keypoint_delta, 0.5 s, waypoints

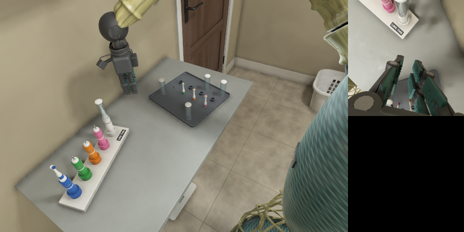R -203 509 648, -1 100 0, -14 0 99, 22. Base. Camera 724, -5 72 69, 100 7 0

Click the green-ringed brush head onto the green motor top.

R640552635518500506483500493
